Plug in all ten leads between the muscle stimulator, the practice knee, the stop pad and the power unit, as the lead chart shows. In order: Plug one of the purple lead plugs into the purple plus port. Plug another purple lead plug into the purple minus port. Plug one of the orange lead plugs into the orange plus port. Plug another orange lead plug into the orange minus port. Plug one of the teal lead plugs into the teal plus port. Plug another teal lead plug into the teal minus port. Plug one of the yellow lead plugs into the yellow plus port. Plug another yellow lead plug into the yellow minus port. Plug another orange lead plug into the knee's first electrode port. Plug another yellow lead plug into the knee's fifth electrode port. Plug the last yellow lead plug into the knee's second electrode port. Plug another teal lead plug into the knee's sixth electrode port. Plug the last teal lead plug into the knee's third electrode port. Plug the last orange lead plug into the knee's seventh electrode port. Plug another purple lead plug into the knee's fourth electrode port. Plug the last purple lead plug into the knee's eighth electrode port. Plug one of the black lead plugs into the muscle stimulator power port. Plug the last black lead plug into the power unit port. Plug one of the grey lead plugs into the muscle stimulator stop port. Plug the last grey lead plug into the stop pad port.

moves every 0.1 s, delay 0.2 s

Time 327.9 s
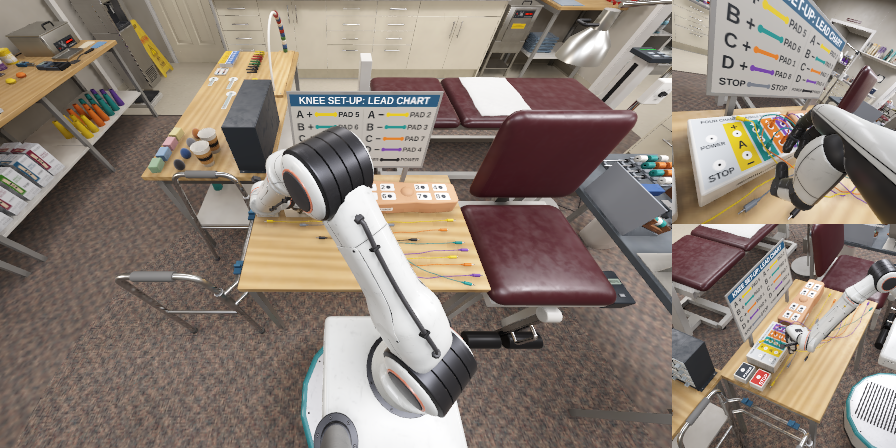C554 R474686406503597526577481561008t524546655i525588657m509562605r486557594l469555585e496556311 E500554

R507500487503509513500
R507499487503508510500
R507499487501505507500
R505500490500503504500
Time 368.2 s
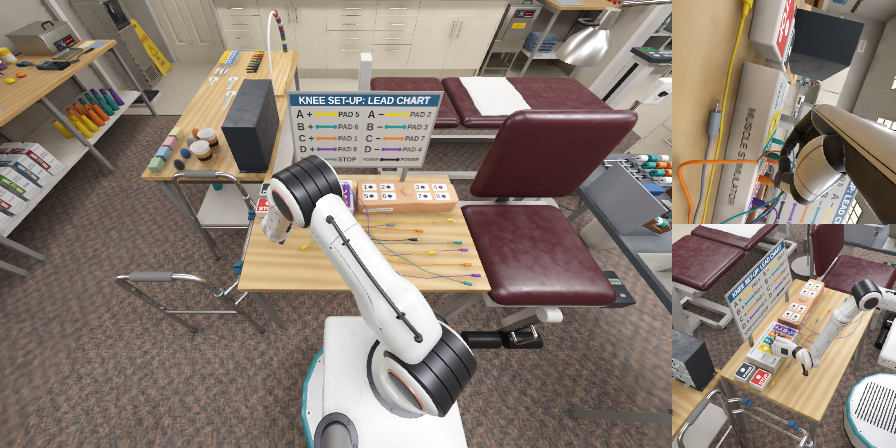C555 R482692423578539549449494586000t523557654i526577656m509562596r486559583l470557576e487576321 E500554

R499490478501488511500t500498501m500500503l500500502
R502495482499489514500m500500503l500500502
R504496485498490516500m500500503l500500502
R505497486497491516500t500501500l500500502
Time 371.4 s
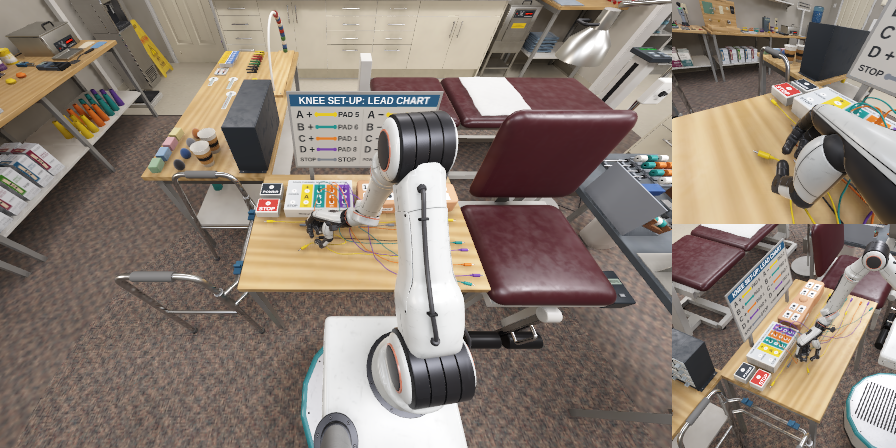C554 R477708377463589473441500581002t524549655i525585657m509561605r486557594l470555584e530559328 E500554

R494503497
R487508495
R482512493
R481513493
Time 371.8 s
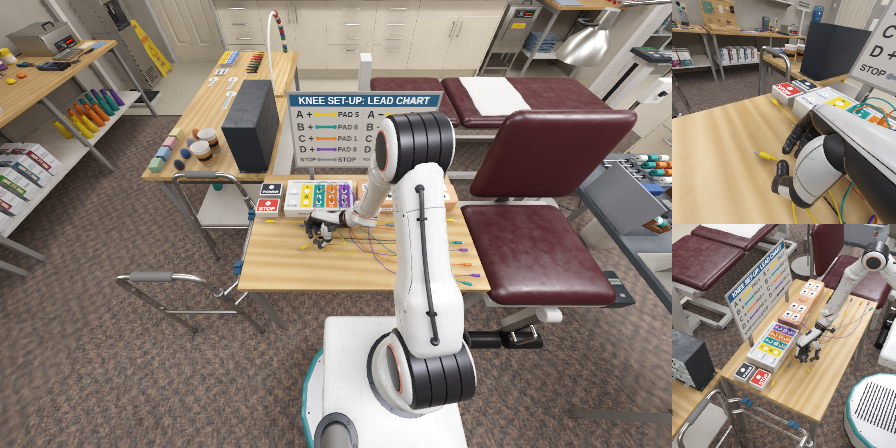C554 R476709377463589473441500581002t524549655i525585657m509561605r486557594l470555584e529559329 E500554

R485514493
R489514495
R495512497
R499509499
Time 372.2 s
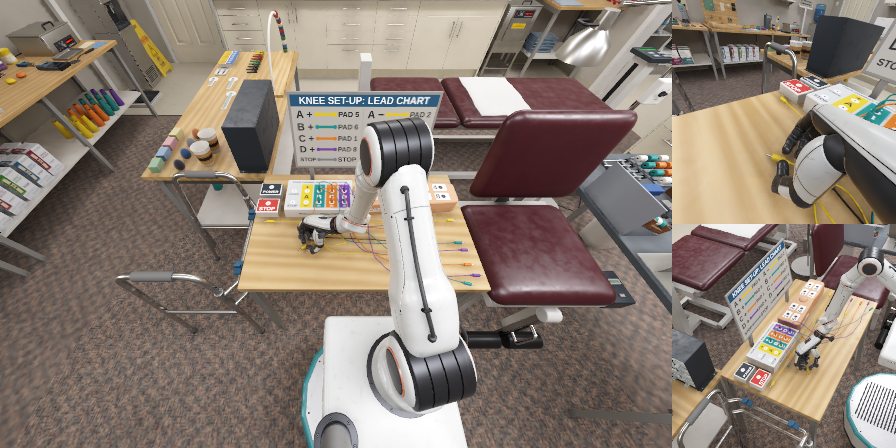C554 R468716374464589473441500580002t524549655i525585657m509561605r486557594l470555584e523563331 E500554

hold
Rt499500501i500500501
Rt499503500i500497500m500500497r500500497l500501498
R500507498t499506499i501494498m500499495r500500496l501501496
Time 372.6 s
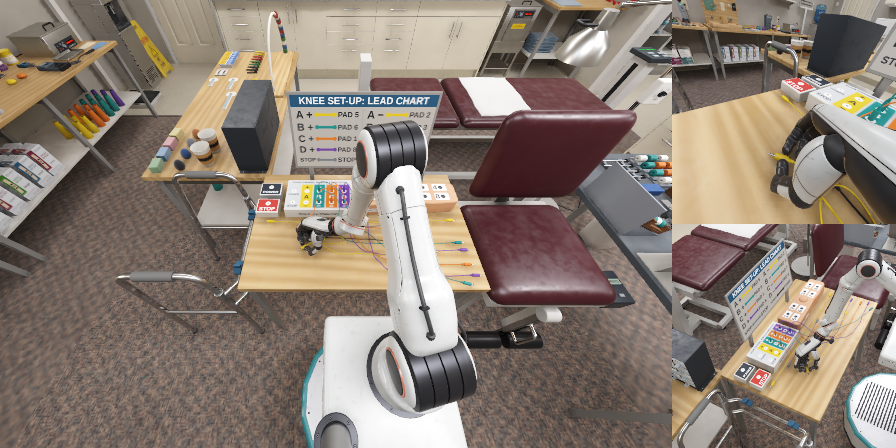C554 R467718374464589473441500580002t526550653i526584655m509561605r486557594l470555584e521566333 E500554

Rr500500496
Ri501497499m500500495r500500496l501501496
R501506497t498500501i499500501m500500495r500500496l501501497
Rr500501496l501501497
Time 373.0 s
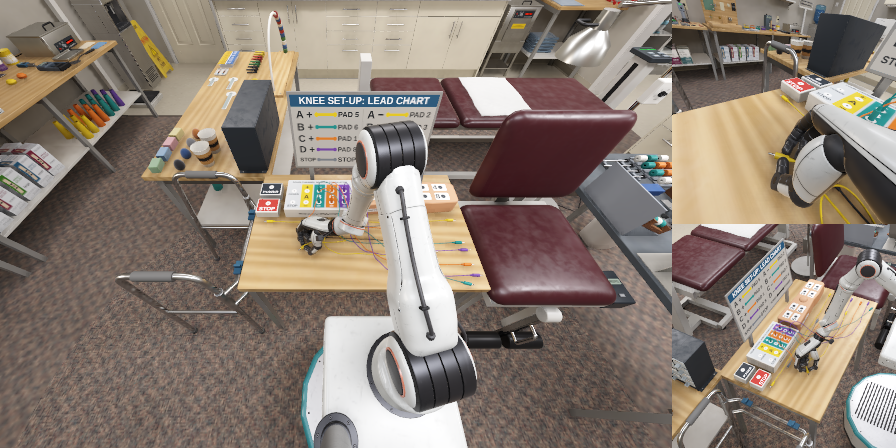C554 R467718375464589474441500581000t527552652i526580654m509561601r486557590l470556581e521566333 E500554

Rt498500501m500500496r500501496l500501497
hold
Ri500500501m500501497r500501496l500501497
hold
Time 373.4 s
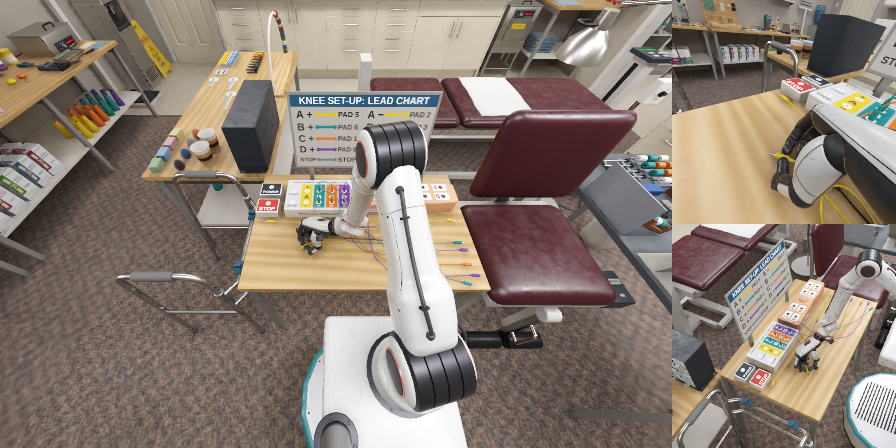C554 R466718374463589474441499581000t526552652i526580654m509561595r486558585l470558576e521566333 E500554

R501504498t499504500i501497499m500502499r499502498l500500499
R501497497500500500500t500510497i502491496r499501500l500499501
R501488498502500501500t501516494i503485493m500501499r499501499l501500500
R501475500506501501500t501515493i502486493m500501498r500501498l500501499
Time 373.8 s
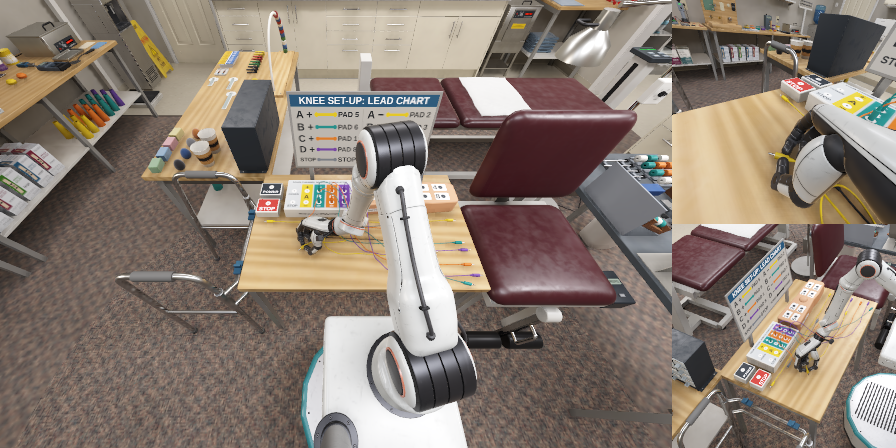C554 R467718374464589474441500581000t526553652i526581654m509563593r486559582l469559574e522566332 E500554

R501467501509501501500t500512495i501488495m500501496r500501497l500501497
R500466502514500500500t500511495i500490495r500501497l500501498
R500470504517500498500t501513494i502488494r500501498
R499474505517500497500t502515493i503487493
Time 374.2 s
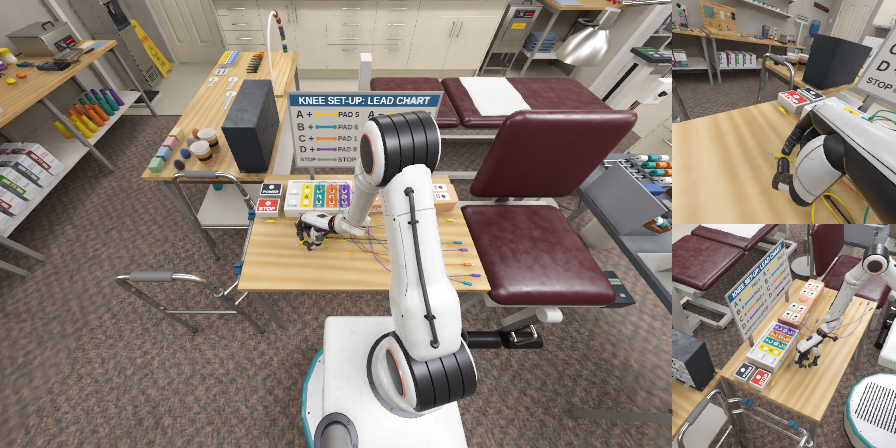C554 R467709375462591481442492581000t525554653i526580655m509564591r486560581l469559573e523558326 E500554

R498476506517500496500t502517491i503485491
R499479508517500495500i503484491
R499480509517500494500t502519490i503482490
R498482511517501493500
